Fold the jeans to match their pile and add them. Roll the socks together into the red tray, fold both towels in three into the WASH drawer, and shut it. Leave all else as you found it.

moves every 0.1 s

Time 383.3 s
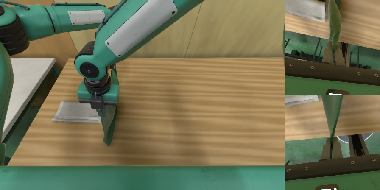C552 R466601305487599489599513501004e548491310 L466599366489581443599509494005e411537328 E500552

hold
hold
hold
hold
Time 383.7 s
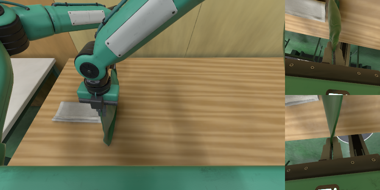C552 R466601305487599489599513501004e548491310 L466599366489581443599509494005e411537328 E500552

hold
hold
R508503499500500502500 L508503499
R516508499500500503500 L516507499501500501500
R524513499500500505500 L524512499502501502500
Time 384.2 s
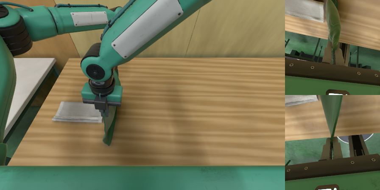C552 R469603305485598489599516501004e552491311 L469601367489581443599509494005e414538330 E500552

R528515499500500506500 L528515499503501503500
R529518499500500505500 L529518498e526510507
R528519499500500504500 L528519499503500501500e526510507
R527521498500500504500 L526520499503500501500e523513505
